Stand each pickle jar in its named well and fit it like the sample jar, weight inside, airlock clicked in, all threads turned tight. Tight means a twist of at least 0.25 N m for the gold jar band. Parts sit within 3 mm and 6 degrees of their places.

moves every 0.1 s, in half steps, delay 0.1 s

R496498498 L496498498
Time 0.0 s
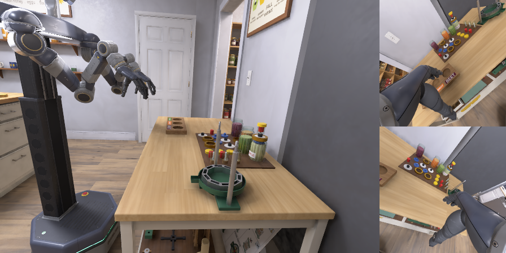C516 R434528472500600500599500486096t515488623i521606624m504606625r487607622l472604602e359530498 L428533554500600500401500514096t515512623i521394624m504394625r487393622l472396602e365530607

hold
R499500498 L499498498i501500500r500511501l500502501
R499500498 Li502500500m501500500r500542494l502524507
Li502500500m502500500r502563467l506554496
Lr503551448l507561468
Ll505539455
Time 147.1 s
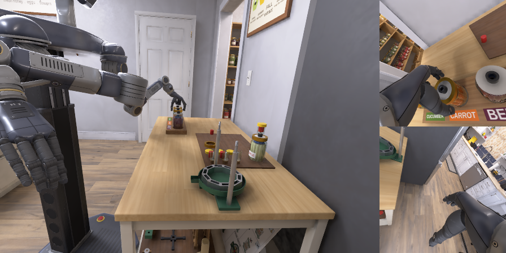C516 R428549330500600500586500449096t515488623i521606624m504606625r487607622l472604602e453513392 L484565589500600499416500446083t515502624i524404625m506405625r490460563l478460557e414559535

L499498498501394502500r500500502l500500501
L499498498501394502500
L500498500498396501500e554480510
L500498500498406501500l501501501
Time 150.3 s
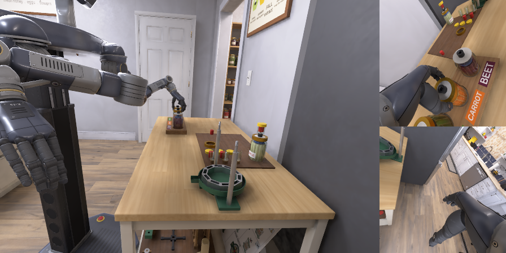C516 R427549330500600500586500449096t515488623i521606624m504606625r487607622l472604602e453513392 L484566589501600500417500556064t515492624i524414625m506414625r490457556l478458551e418540553

Lt503460491
Lr499499500
Lt503466494i499516499m500516498
L499504496t501485499i499507500m500507499r500500499
L499502496t500501500i500499500m500499500r501501500
L498500497t500502500i500498500m500498500
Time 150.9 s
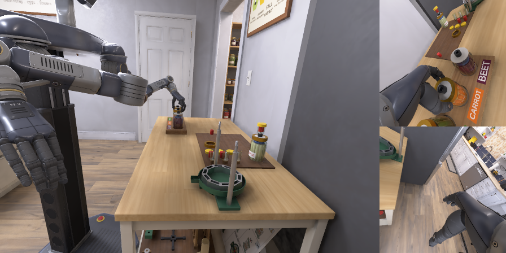C516 R427549330500600500586500449096t515488623i521606624m504606625r487607622l472604602e453513392 L484566589501600500418500558065t515494624i524414625m505414625r490457556l478458551e418540553

L498498497500498500500t500502500i500497500m500497500
L498498497500476500500t500502500i500496500m500496500
L498498497500446500500t501510500i500490500m500490500r500501504l500501503
L497496500500422500500i500493500m501493500r499501503
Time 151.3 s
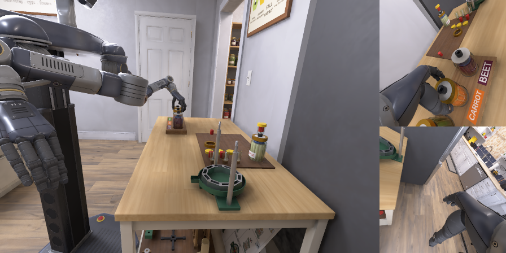C516 R428549330500600500586500449096t515488623i521606624m504606625r487607622l472604602e453513392 L484566589500600500411500546073t514498624i524410625m505409625r491458556l478458551e416545550

L497496500500406500500t501504500i500497500m501497500r499501507l501502506e471556454
L499498498500400500500t500498500l500501503
L499498498500400500500r500501504l500500503
L499496498500400500500t500498500r500500502l500500502
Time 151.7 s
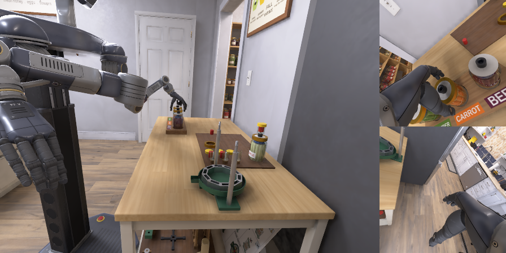C516 R427549330500600500586500449096t515488623i521606624m504606625r487607622l472604602e453513392 L483566589500600500403500476084t515503624i524404625m506404625r490459563l478460556e412556539

L499498498500398500500r500500502
L499498498501398502500r500500502
L499498498501400502500l500500501e536500491
L499498498500400500500
